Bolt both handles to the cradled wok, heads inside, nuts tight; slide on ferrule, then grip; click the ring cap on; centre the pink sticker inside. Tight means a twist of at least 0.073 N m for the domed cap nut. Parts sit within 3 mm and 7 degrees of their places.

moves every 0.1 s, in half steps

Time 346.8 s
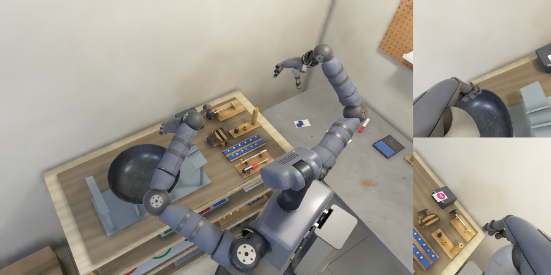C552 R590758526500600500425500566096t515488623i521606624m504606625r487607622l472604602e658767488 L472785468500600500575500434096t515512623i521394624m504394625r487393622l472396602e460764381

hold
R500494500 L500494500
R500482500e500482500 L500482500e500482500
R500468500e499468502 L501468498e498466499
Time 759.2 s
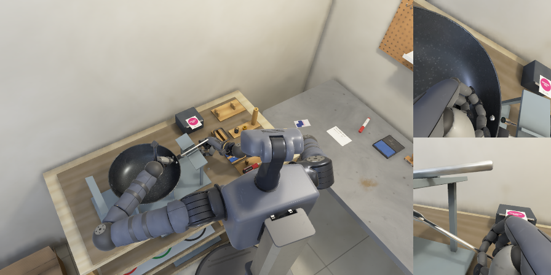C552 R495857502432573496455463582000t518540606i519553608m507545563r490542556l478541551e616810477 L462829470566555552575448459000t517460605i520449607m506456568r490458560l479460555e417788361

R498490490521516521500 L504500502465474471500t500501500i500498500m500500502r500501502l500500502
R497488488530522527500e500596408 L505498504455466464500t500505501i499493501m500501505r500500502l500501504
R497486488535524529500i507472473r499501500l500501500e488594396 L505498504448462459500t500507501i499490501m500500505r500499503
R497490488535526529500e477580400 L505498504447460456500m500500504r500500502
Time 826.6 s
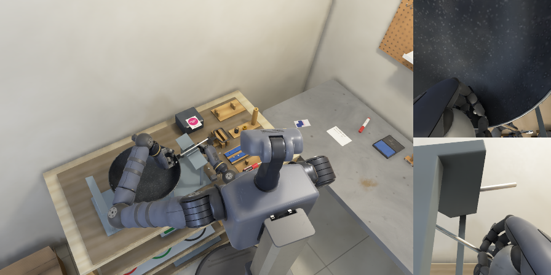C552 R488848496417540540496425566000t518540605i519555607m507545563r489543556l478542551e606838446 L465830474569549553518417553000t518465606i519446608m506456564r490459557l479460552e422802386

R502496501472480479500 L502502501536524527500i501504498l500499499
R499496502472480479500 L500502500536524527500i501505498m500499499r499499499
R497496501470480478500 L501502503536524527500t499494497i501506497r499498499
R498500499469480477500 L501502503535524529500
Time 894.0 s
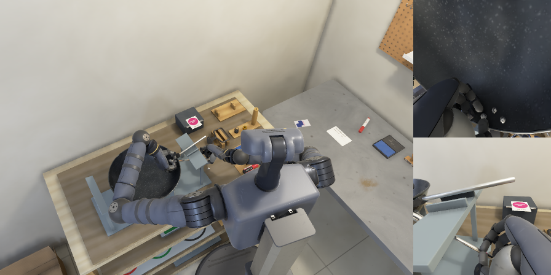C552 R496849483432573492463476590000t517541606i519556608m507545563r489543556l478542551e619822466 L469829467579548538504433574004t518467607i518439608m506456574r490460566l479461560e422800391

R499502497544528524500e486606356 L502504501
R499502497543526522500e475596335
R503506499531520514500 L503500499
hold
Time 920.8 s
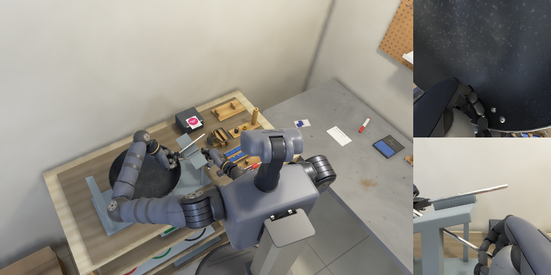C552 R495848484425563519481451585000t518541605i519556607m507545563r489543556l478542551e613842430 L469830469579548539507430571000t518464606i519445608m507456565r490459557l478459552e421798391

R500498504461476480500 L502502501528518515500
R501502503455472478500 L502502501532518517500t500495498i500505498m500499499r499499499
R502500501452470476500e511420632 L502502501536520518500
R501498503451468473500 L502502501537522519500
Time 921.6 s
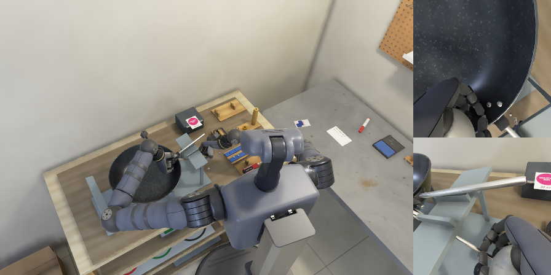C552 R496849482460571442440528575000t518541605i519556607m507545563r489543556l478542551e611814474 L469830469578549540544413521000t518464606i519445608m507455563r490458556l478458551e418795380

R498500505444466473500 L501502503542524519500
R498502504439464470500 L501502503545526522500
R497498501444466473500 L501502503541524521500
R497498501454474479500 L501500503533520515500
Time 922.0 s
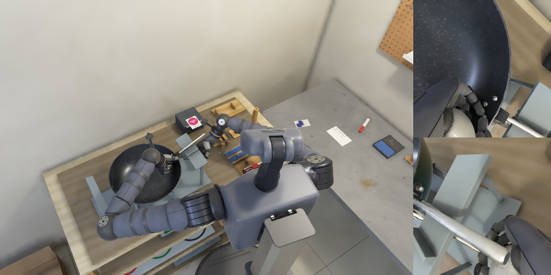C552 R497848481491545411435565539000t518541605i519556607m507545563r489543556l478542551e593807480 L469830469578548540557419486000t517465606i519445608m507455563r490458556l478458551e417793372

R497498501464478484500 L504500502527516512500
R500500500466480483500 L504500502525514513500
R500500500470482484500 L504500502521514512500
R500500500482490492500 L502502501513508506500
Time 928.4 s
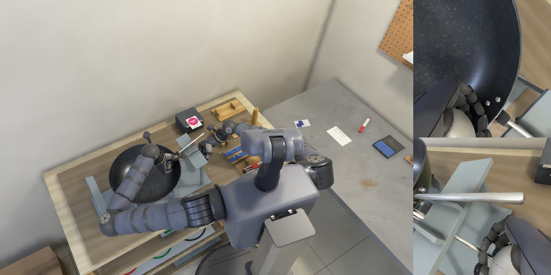C552 R497849482477559423436550558000t518541605i519556607m507545563r489543556l478542551e604810478 L469830469578548540552415501000t518464606i519445607m507455563r490457556l478458551e418794376

R497498501443466475500 L501500503539524520500
R498498499456474480500 L501500503530518516500
R498498499464478482500 L504500502527516512500
R499500502466480483500 L504500502526514512500
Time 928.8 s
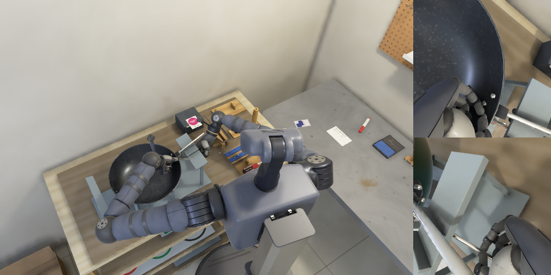C552 R497848481501532405437574524000t518541605i519556607m507545563r489543556l478542551e583805480 L469830469578548541560424474000t518464606i519445607m507455563r490457556l478458551e417791369

R500500500471482487500 L504500502522512510500
R500500500484490493500 L502500501513508506500
hold
R502500501 Lt500497499i500504499
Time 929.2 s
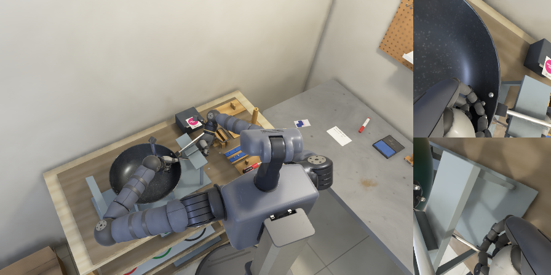C552 R498847481509521403440579512000t518541605i519556607m507545563r489543556l478542551e570801478 L469830469578548541561429465000t518464606i519445607m507455563r490457556l478458551e416790366

Lm500500501r500500501
L503500499491494496500t500498499i500502499
L503500499468480483500t500500499i500500499m500500501r500500499
L503498499444468473500t500501500i500499500m500500499r500500499e503518552
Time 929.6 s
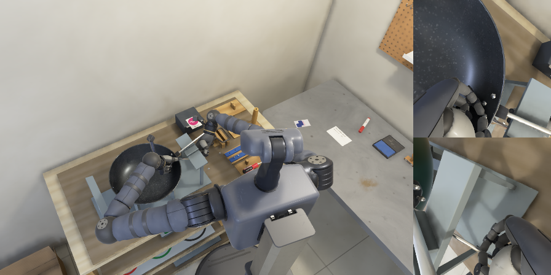C552 R498847481509522403440579512000t518541605i519556607m507545563r489543556l478542551e570801478 L469830469578548541558420483000t517464606i519445607m507455564r490458556l478458551e417792368

L503498499432462467500t500503500i500497500m500500499
R502500501504504502500 L501498498433462468500i500497500
R500500500516512507500 L501498498448470474500i500496500m500500501r500500501l500500501
R502498501528518515500 L501498498461478480500m500501504r500501502l500501502
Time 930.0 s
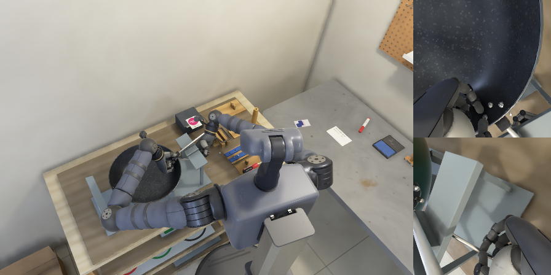C552 R497848481503530405438576522000t518541605i519556607m507545563r489543556l478542551e576803479 L469830469578548540537413532003t517467606i519441607m507456563r490458557l478458552e418795381

R504496500533520519500 L503498499468482483500m500501506r500503503l500501503
R503496499534520517500 L502498501468482483500i499499500m500500506r500501505l501502505
R501498498541526521500t503523484 L500500500459476479500m499500506r500501504
R501500498554534526500 L499498502450470475500m499500505r500500503l500500503
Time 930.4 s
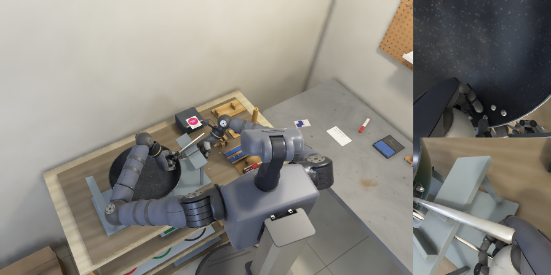C552 R497849482480556420436554554000t518541605i519556607m507545563r489543556l478542551e596808480 L469830469579548539517423561004t517467606i518439608m506457571r490460562l478461557e420797387

R503498497559536531500e602514489 L502498501452472476500m500501503r500500502l500500502
R503494493554532531500 L503498499473484488500m500500502r500500502
R501494494551528527500 Lr500500502l501500501
R499496493549528527500 L498500499500500500500r500500502l501500501
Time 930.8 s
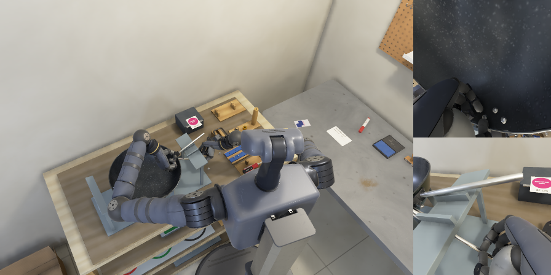C552 R496849483451575456445513582000t518541605i519556607m507545563r489543556l478542551e613813475 L469829469579548539504434575004t517467606i518439608m506457573r490460565l479460558e422799392

R498496495549528527500e525580419 L498500499
R499498497548530526500e512596391 Lr500500501
R501500498548530526500
R501500498547528523500 L503500499
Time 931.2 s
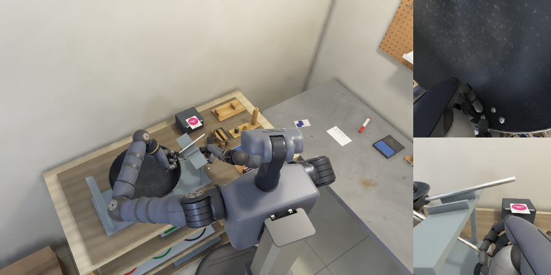C552 R496848483431572495465473590000t518541605i519556607m507545563r489543556l478542551e617830455 L469829469579548539504433575004t517467606i518439608m506457574r490460566l479461559e422798392

R501500498543526522500
R500502500540526523500 L502502501
R500504500534522517500e470544381 L504502502
R501506498518512508500
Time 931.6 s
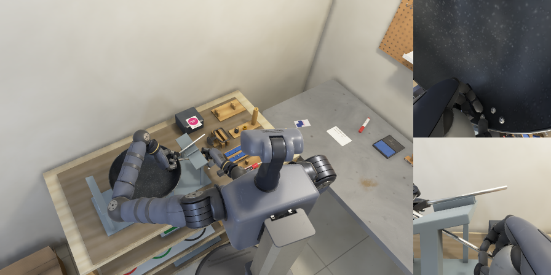C552 R495848484424560524484446583000t518541605i519556607m507545563r489543556l478542551e613842429 L469830469579548539504433574004t517467606i518439607m506457574r490460566l479461559e422799392

hold
Lt500500501
Li500500501
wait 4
Lt501500501
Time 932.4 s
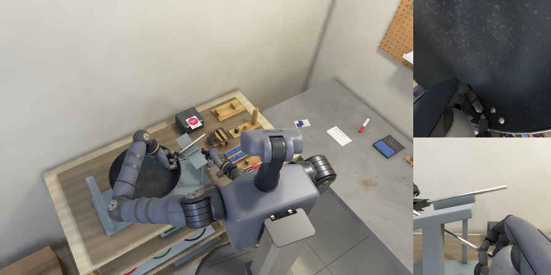C552 R495848484424560525485446583000t518541605i519556607m507545563r489543556l478542551e612843427 L469829469579548539504433574003t518466607i518439608m506457574r490460566l479461559e422799392

L504500500m500500501
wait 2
Lt500497500i500504500
Lt500496500i501505500
Li501505500
Li501505500
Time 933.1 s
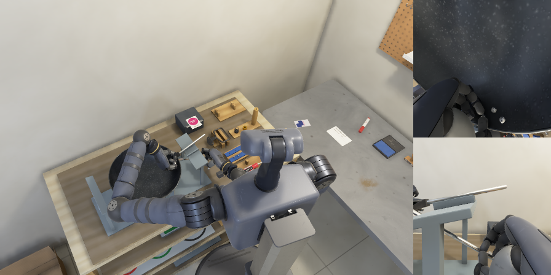C552 R495848485424560525485446583000t518541605i519556607m507545563r489543556l478542551e612843427 L469829469579548539504433575000t518464607i519444608m506457574r490460566l479461559e422799392

Lt500503500i500502500
Lt500500499i500502499m500500499
Lt500497497i500503497m500500497r500500497l500500498
Li500503498
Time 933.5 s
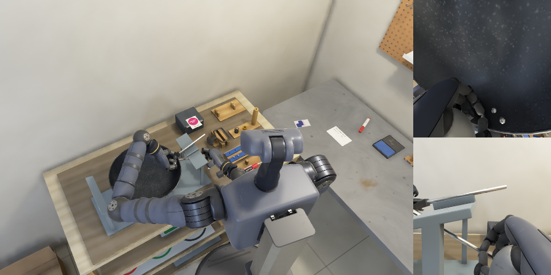C552 R495848485424560525485446583000t518541605i519556607m507545563r489543556l478542551e612843427 L470830469579548539504433575000t518465606i519445607m506457572r490460564l479460558e422799392

Lt500496498i500504498m500500497r500500497l501500497
Lm500500497r500500497
Li501504498m500500497l501499498
Lm500500497r500500497l500500498
hold
Lm500500497r500499497l500500498
hold
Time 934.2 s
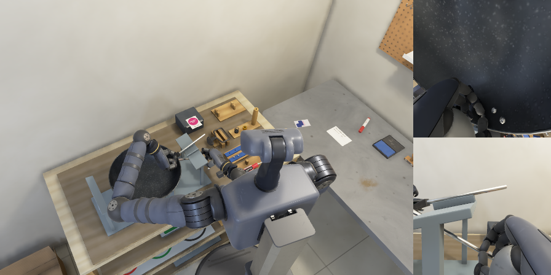C552 R495848485424560525485446583000t518541605i519556607m507545563r489543556l478542551e612843427 L470830469579548539504433575000t518465606i519445607m506457567r490460559l479460554e422799392

R502498501498498499500 L502500501502502501500m500500497r500499498l500499498
R501498503484488493500e522476573 L502500501515508507500
R501498503465478484500 L502502501526514512500
R501500503457474478500 L502502501530518516500m500499498r499499499l500499499
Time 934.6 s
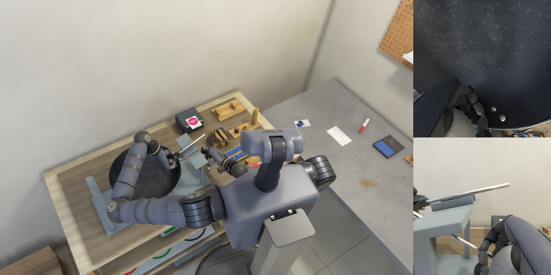C552 R495848484426566512476457587000t518541605i519556607m507545563r489543556l478542551e615838440 L470830469579548539511427567000t518465606i519445607m506457564r490459557l478459552e421798390

R500500500453472477500 L502502501534520517500
R502500501452470474500 L502502501536522518500
R501498503451468473500 L500502500536522518500m500499500r500498499
R500498504448468474500 L502500501536522518500
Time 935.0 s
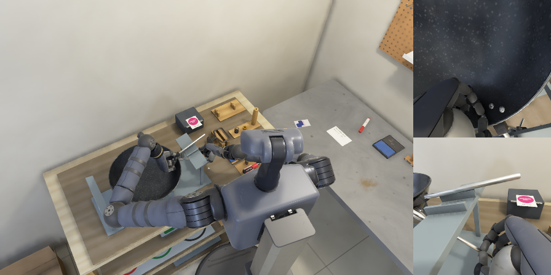C552 R496849483441576472452496588000t518541605i519556607m507545563r489543556l478542551e616822466 L469830468578548539531415543000t518465606i519445607m506455563r490458556l478458551e419797384

R502498505448470474500e470438567 L502500501536520518500
R500498504450470475500 L502502501536520516500
R497498501448468474500 L501502503540522518500
R497500503442466472500 L501500503543526522500
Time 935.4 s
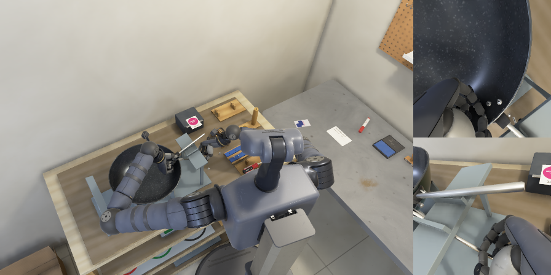C552 R497849482467567434438537569000t518541605i519556607m507545563r489543556l478542551e607811478 L469830468578548540547413513000t518464606i519445607m506455563r490457556l478458551e418795377

R497500503438464472500 L501500503543526522500
R497496501447468476500 L501500503537522519500
R498496499460476482500 L501500503528516515500
R500500500466480483500 L504500502526514512500
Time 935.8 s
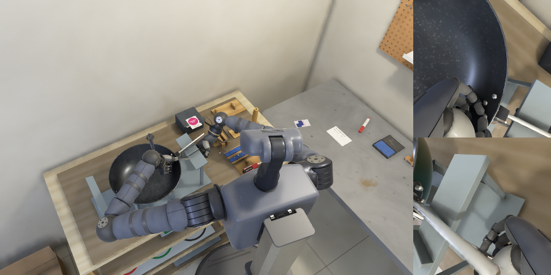C552 R497848481495539408436569533000t518541605i519556607m507545563r489543556l478542551e587806480 L469831469578548540559421481000t518464606i519445607m506455563r490457556l478458551e417792370

R500502500466480483500 L504500502526514512500
R501500498474484488500 L504498502520512509500
R501498498487492494500
R502500501
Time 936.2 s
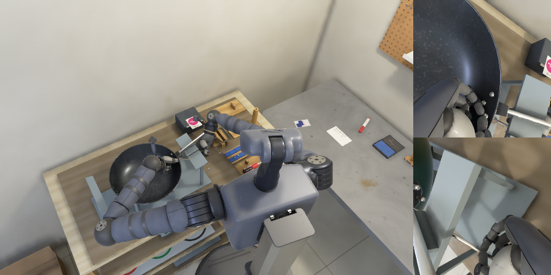C552 R498847481509522403440579512000t518541605i519556607m507545563r489543556l478542551e571801478 L469831469578548540561429466000t518463605i519445607m506455563r490457556l478458551e417790366

hold
hold
hold
Li501505498
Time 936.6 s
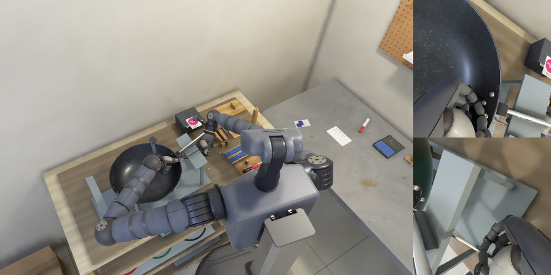C552 R498847481509522403440579512000t518541605i519556607m507545563r489543556l478542551e570801478 L469830469578548541561429466000t518463605i519445607m506455563r490457556l478458551e417790366

L500500500485492493500t500499500i500502499
R502500501 L501500498461476480500t501500500i500499500
L501498498441464471500t500502500i500497500e504518554
L500498500432460467500t500504501i500495501
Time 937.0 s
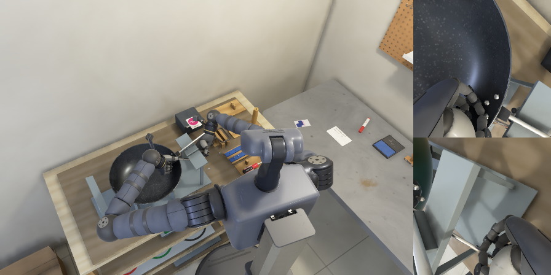C552 R498847481509522403440579512000t518541605i519556607m507545563r489543556l478542551e571801478 L469830469578548541554416495000t518463605i519445607m506455563r490457556l478458551e417793372

R502500501507506503500 L502498501437464469500i499495500m500501502r500501501l500501501
R502500501521514512500 L503498499452474476500m500501505r500501502l500500503
R502498501532518517500 L501498498464480482500i499498500m500502507r500502506l500501504
R503496499534520517500 L503498499468482483500m500501507r500501504
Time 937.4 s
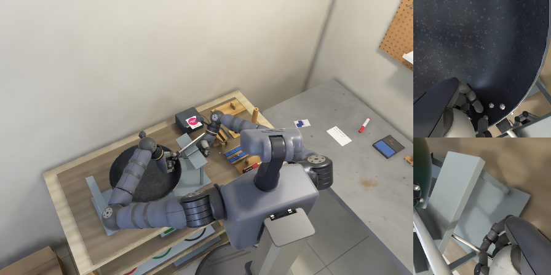C552 R497848482499535407437572528000t518541605i519556607m507545563r489543556l478542551e583805480 L469830469578548539534414537003t518466606i518440607m506456568r490458559l478459554e419796383

R503496497536522518500 L501498498466480483500m500500503r500503504l501502504
R501498498544528524500 L500500500457474478500m500500502r500502504
R501500498555534529500 L500498500446468474500t500501501m500500502l501501503
R503496497559534531500e593512487 L502498501457476478500
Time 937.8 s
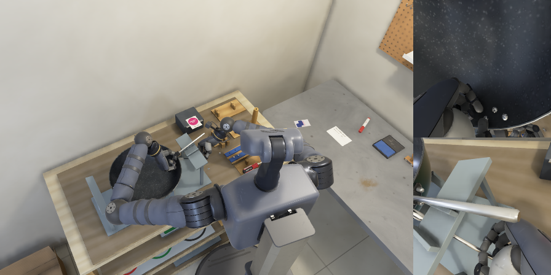C552 R497849482473562426436546562000t517541605i519556607m507545563r489543556l478542551e603810479 L469830468579548539510428568003t518466606i518440607m506457572r490461564l479461558e421798390

R502494495553532528500 L502498501480490491500m500500502r500499501l500500502
R501496494549530527500 Lm500499502r500499501
R499498493549528527500 Lr500499501
R498496495549528527500e521590409
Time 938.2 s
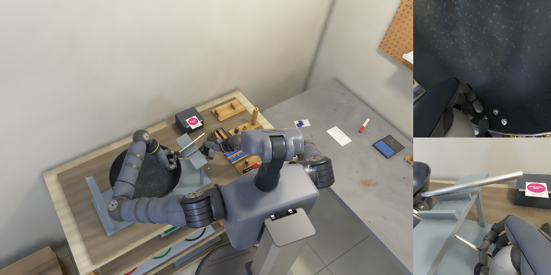C552 R496849483446576463448505585000t518541605i519556607m507545563r489543556l478542551e616817472 L469829468579548538504434575004t518467607i518440607m507456574r490460565l478461560e422799392

R499498497549530527500
R501500498548530526500
R501500498544528524500
R501500498541526521500 L502500501
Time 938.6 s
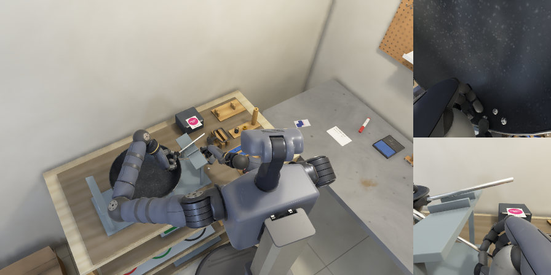C552 R496848484429570502470466589000t518541605i519556607m507545563r489543556l478542551e617835447 L469829469579548538504434575004t518467607i518440607m507456574r490460566l478461560e422799392

R500502500541524521500 L504502502
R500504500530518516500
R501506498513510506500
R502502501504504502500
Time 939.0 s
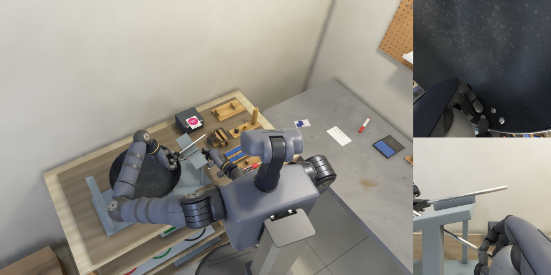C552 R495848484424560525485446583000t517541605i519556607m507545563r489543556l478542551e612843427 L470830469579548539504433574004t518467606i518440607m507456574r490460566l478461560e422799392

R501502503
hold
hold
L503500499501498498500
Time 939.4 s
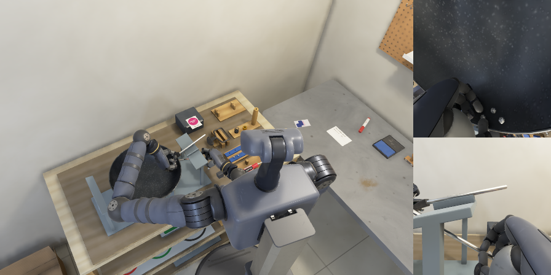C552 R495848484424559526485445582000t517541605i519556607m507545563r489543556l478542551e611843426 L470830469579548539504433574004t517467606i518440607m507456574r490460566l478461560e422799392

L502500501503496497500
hold
L502500501i500500501
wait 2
Li500499501
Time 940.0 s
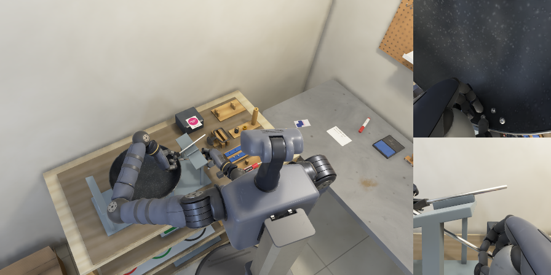C552 R495848485424559526485445583000t517541605i519556607m507545563r489543556l478542551e611843426 L469829469579546541502432574004t518467607i518440608m507456574r490460566l478461560e421799390

L504500502497502501500
hold
hold
Li499499501
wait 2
L502502501499502502500
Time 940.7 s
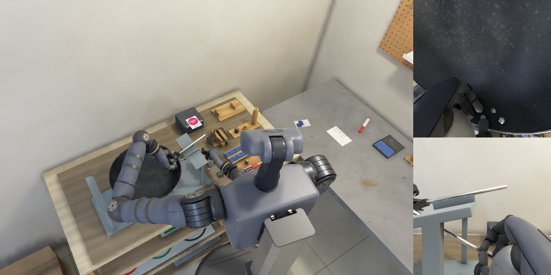C552 R495848485424559526485445582000t517541605i519556607m507545563r489543556l478542551e611843426 L469829469579547539503433574004t518467606i518440608m507456574r490460566l478461560e422799391

hold
hold
Lt500496500i501504500
Li501505500
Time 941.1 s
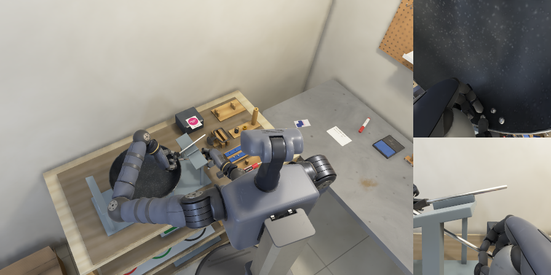C552 R495848485424559526485445582000t517541605i519556607m507545563r489543556l478542551e611843426 L469830469579548539504433575001t518465606i518441608m507456574r490460566l478461560e422799392

L504500502t500496500i501505500
Lt500502500i500505500
Li500501500
Lt500500498i500502498m500500499r500500499l501500499
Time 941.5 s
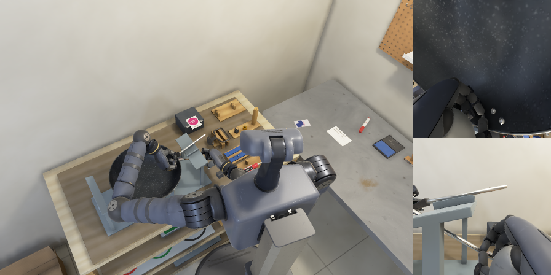C552 R495848485424559526485445583000t517541605i519556607m507545563r489543556l478542551e611843426 L469830469579548539504433575000t518465606i519445608m507456574r490460566l478461560e422799392

Rt503522485 Lt501497498i501503498m500500497r500500497l501500497
hold
Lt500496499i500504499m500500497r500500497l501500497
Li500504498m500500497r500500497l501500497
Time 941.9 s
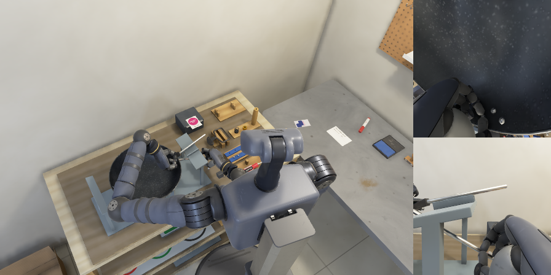C552 R495848485424559526486445583000t517541605i519556607m507545563r489543556l478542551e611843426 L470830469579548539504433575000t518465606i519445607m507456571r490460562l479461556e422799392

Lm500500497
Lm500500497r500500497l500500498
Lm500500497l500500498
R500498500498496499500 L503500499502502501500m500500497r500499497l500500498
R499496502482488492500e524476579 L503500499512508508500
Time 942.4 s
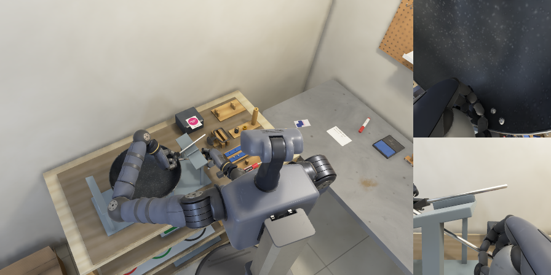C552 R495848485424560525485446583000t517541605i519556607m507545563r489543556l478542551e612843427 L470830469579548538505433574000t518465606i519445607m507456566r490460559l479461553e422799392

R501496503465480484500 L502500501525514513500m500500497l500499498
R503500503457474478500 L501502503530518516500
R502502501454472475500 L500502500534520517500t500496498i501505498m500499498r499499499l500499499
R501500503452470474500e505414630 L500502500536522518500
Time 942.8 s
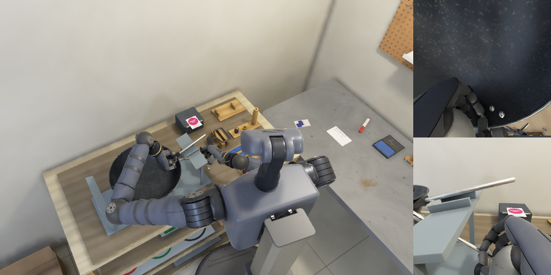C552 R495849484432573493464475590000t517541605i519555607m507545563r489543556l478542551e617832453 L469830468578549539521421557000t518465606i519445608m507456563r490459557l479460551e420798388

R501500503450468475500 L502500501536522518500
R502500505448468474500 L502500501536522518500r500498499l500499500
R502498505449470473500e469440565 L502502501536522518500
R500498504450470475500 L500502500536520518500
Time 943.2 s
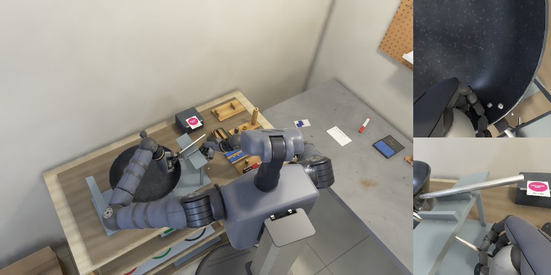C552 R496849483453574452444517581000t517541605i519556607m507545563r489543556l478542551e613815474 L469830468578549539540413529000t518465606i519445608m507455563r490457556l478459551e419796382

R499500502448468474500 L499502502538522517500
R498498505442466472500e417470528 L501502503543524522500i501504498
R497498503439464470500 L501500503545526522500i500503499m500500501r500500501
R497498501447468476500 L501500503536522518500
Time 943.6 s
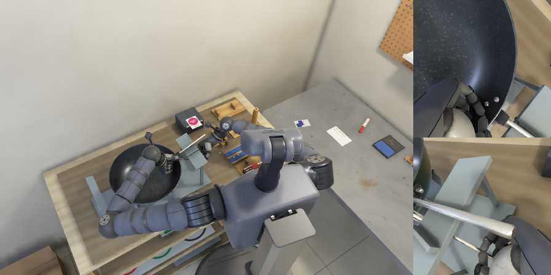C552 R497849482484553417435558549000t517541605i519556607m507545563r489543556l478542551e596809480 L469830469577549540556417494000t518465606i519445608m507455563r490457556l478459551e417793373

R497498501460476482500 L502500501529516513500
R500500500465480484500i509470466 L502500501526514512500t500497499m500501501r500501501l501500501
R500500500466480483500 L502500501525514513500
R500500500473484486500 L502500501519512511500t500499500m500500502r500501501l501501502
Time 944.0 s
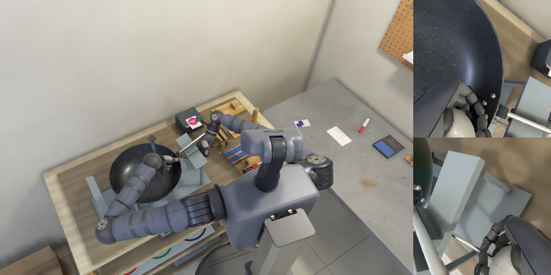C552 R498848481505527404439577519000t517541605i519556607m507545563r489543556l478542551e576803479 L469830469577549541562427471000t518463605i519445608m507456564r490458557l479459552e417791367

Li501504498
hold
Li501502498m500500501r500500501
Lt500500501m500501501l500500501
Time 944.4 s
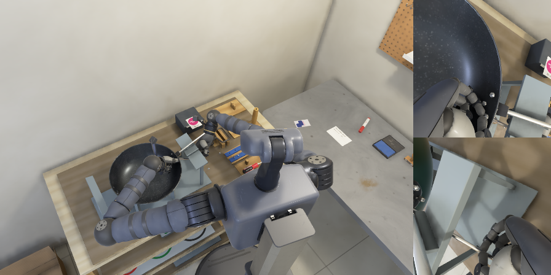C552 R498847481509522403440579513000t517541605i519556607m507545563r489543556l478542551e571801478 L469830469577549541562430466000t518463605i519445608m507455566r490458558l479460553e417790366

L502500501486492492500t500500501i500501499
L500500500461476480500t500501500i500501500m500500499r500500499l500500499
L500498500441464471500t500501499i499499500m500499499l500500499e505518557
L503498499432460465500t500503500i499496501
